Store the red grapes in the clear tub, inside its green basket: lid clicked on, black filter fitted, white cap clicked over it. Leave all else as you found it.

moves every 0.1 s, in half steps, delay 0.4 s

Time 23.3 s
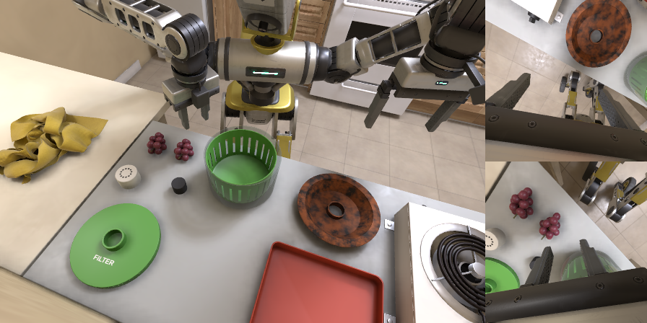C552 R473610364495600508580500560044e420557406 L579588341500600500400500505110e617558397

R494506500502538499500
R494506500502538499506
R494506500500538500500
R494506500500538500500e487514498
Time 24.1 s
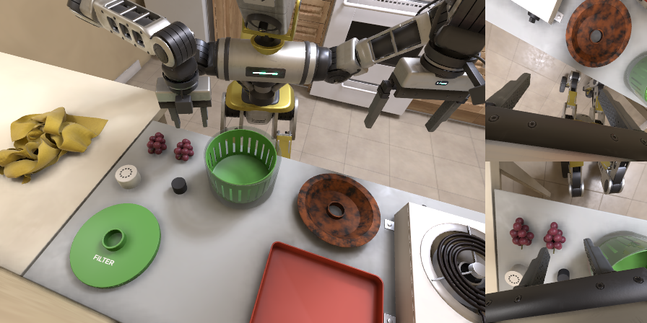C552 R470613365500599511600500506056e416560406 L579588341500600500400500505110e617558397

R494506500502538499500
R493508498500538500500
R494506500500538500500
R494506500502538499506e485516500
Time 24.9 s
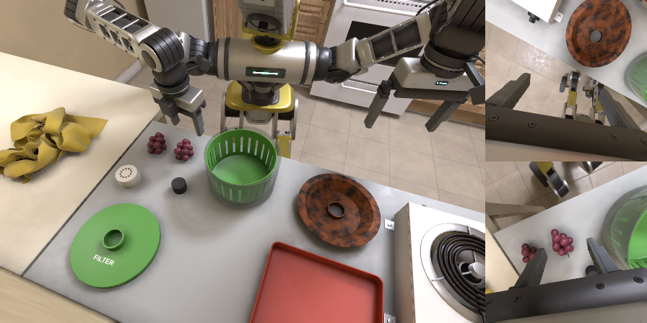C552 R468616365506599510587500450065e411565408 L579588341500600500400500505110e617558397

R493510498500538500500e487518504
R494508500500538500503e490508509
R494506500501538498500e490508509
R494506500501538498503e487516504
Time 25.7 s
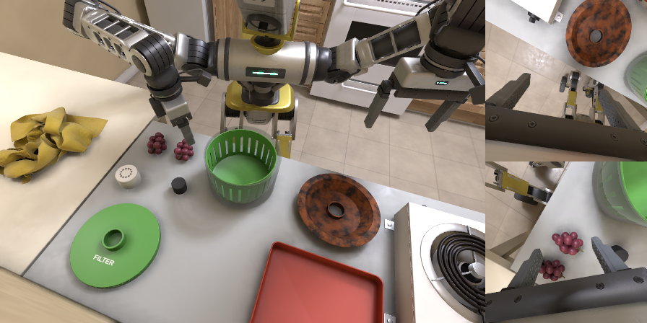C552 R465619364512599506545500411079e406571410 L579587341500600500400500505110e616558397

R493508498499538498500
R493508498499536498500
R496506499500532500500
R498506499500524500500
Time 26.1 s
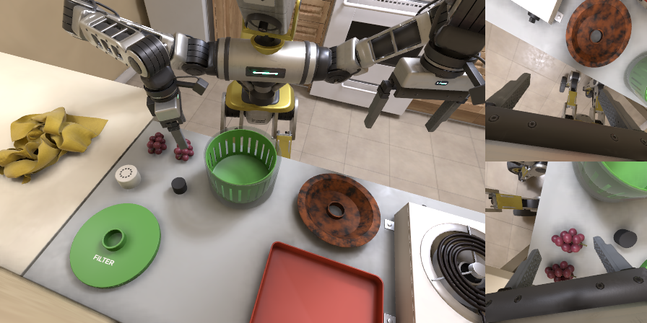C552 R464621364514599503518500402085e404573412 L579588341500600500400500505110e617558397

R498504499500512500500
R498500501500504500503
hold
R500500500
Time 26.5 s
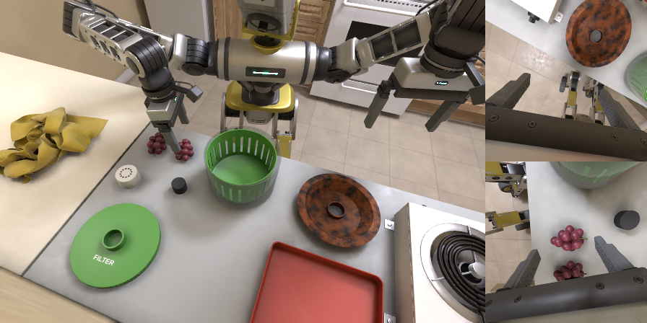C552 R462623364515599498491500400088e402575414 L579588341500600500400500505110e617558397

hold
hold
R502524501500496500500
R504548501500494500500
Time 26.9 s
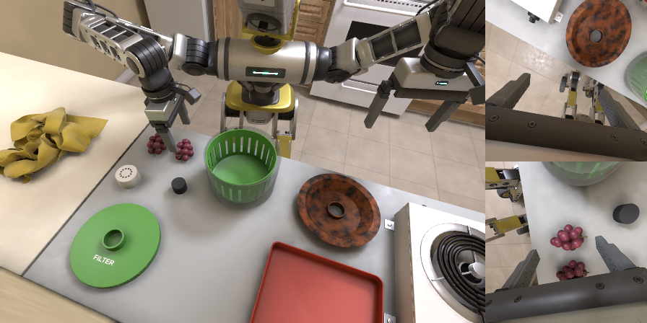C552 R462623364515599498485500401091e402575414 L579588341500600500400500505110e617558397

R502556501
R501552502500498500497
R500542500500498500496
R500530500
R500516500500500500497
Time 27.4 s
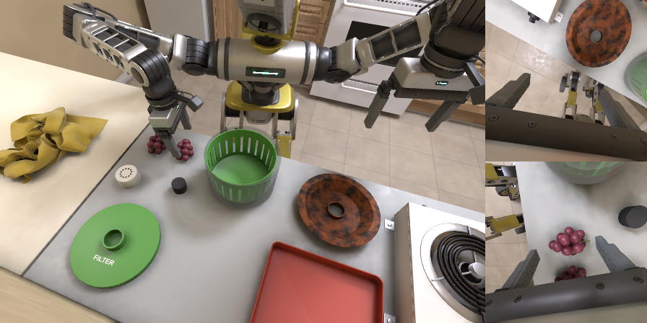C552 R463630364515599498488500401091e401576413 L579588341500600500400500505110e617558397

R500506500
R500500500500500500497
hold
R500500500500500500497
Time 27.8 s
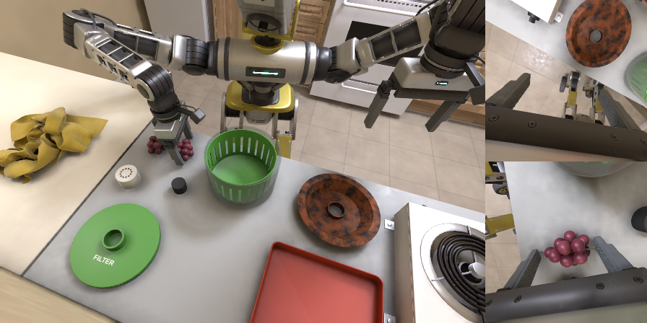C552 R463638364515599498489500401084e400580412 L579588341500600500400500505110e617558397

hold
R500500500500500500497
hold
R500500500500500500497
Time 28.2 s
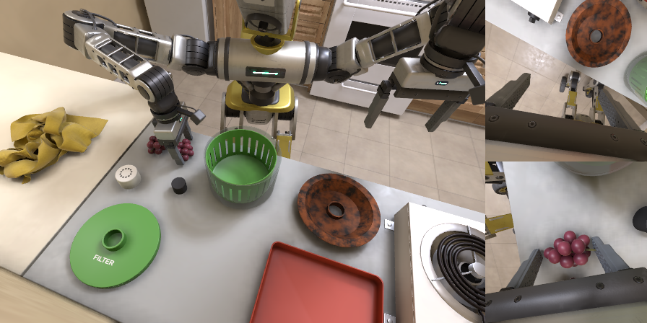C552 R463638364515599498489500401078e400580412 L579588341500600500400500505110e617558397

hold
R500500500500500500497
hold
hold
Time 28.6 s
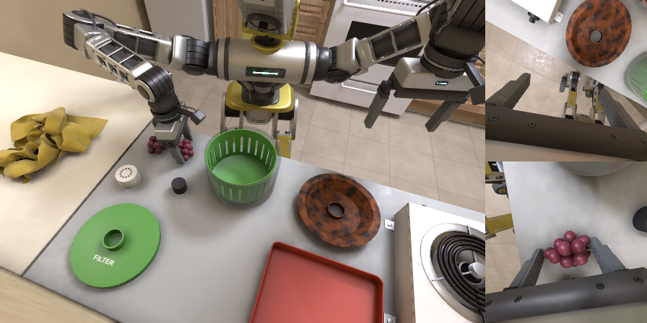C552 R463638364515599498489500401072e400580412 L579588341500600500400500505110e617558397

R500500500500500500497
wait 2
R502470499
R503438497e511474507
R512414492500498500500e521458502
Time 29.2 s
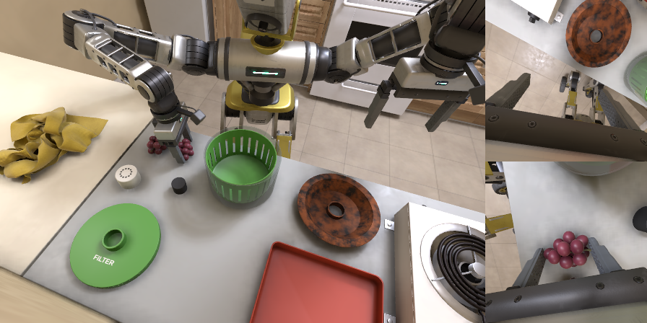C552 R463638364515599498489500401068e400580412 L579588341500600500400500505110e617558397

R525404486500496500500
R542404479500492500500
R554412473500490500500
R567428465500488500500
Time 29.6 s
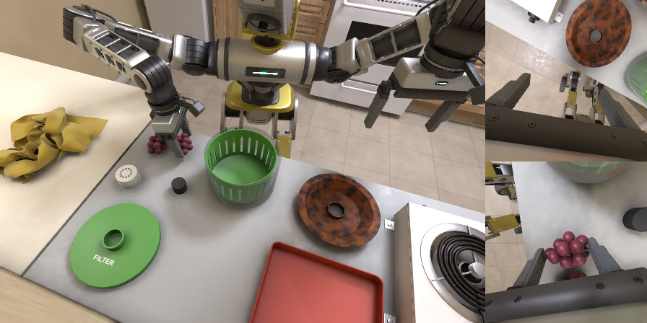C552 R463630364515599498489500401068e401577412 L579588341500600500400500505110e617558397

R578446459500488500500
R588470454500486500500
R594490450500484500500
R595498450499484498500
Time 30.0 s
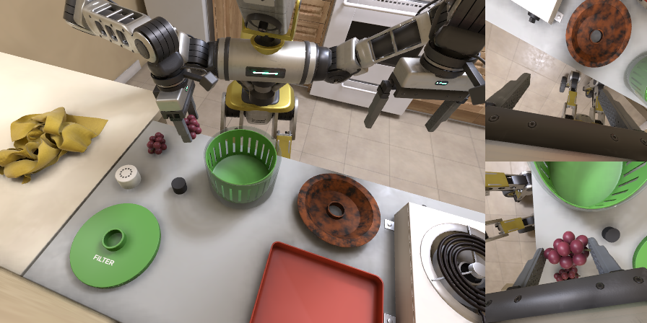C552 R473610358515599499495500400068e410566408 L579588341500600500400500505110e617558397

R594500450499486498500e589492448
R577500458499488498500
R558500470498490501500
R530500482
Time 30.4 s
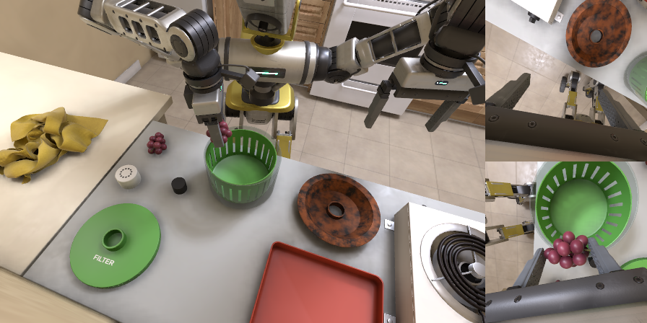C552 R492604348514599501506501400068e427559395 L579588341500600500400500505110e617558397

hold
R499498498499500498500
hold
R500504500
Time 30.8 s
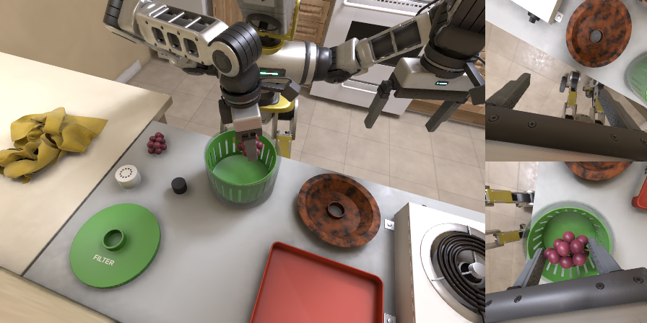C552 R508604341514599503515500401068e444559385 L579588341500600500400500505110e617558397

R500524500
R498548501
R498566501
R500572500
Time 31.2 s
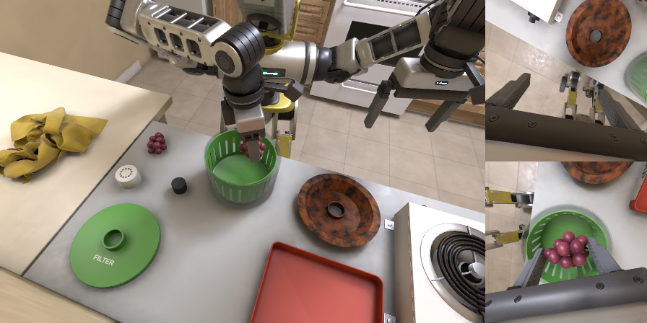C552 R508604340515599502515500401068e445559385 L579588341500600500400500505110e617558397

R500576500
R500574500
R500560500
R500544500
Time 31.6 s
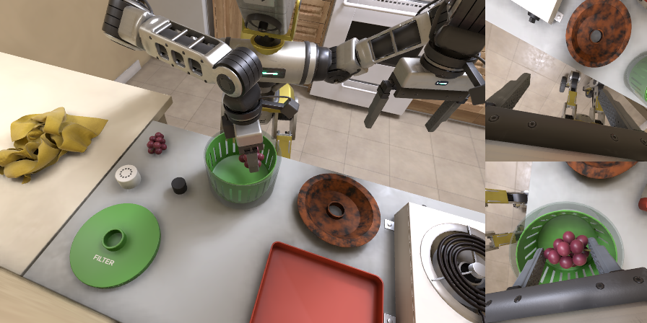C552 R508615340515599502515500401068e443561383 L579588341500600500400500505110e617558397

R500532500
R500524500
R500512500
R500504500500500500515
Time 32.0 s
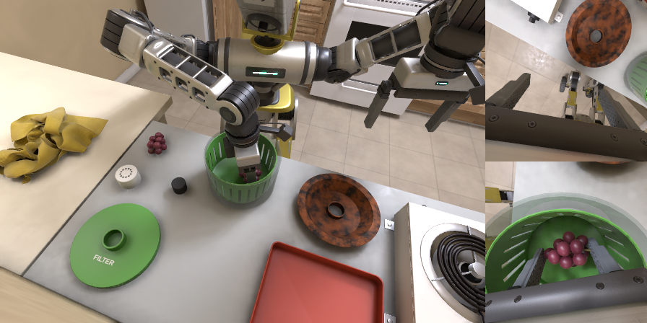C552 R508629340515599502515500401068e441566380 L579588341500600500400500505110e617558397

hold
hold
hold
hold
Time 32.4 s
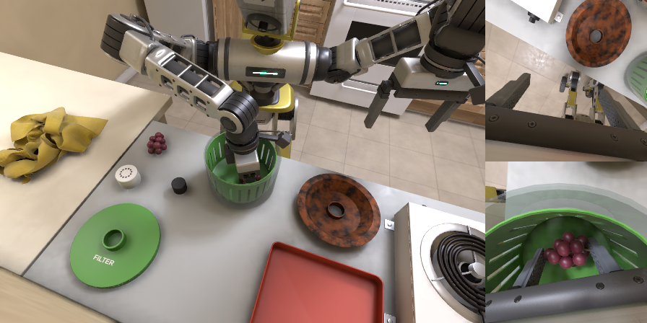C552 R508634340515599502515500401068e441568379 L579588341500600500400500505110e617558397

hold
R500470500
R500438500
R500414500
R496404501500498500500
R481406508500492500500
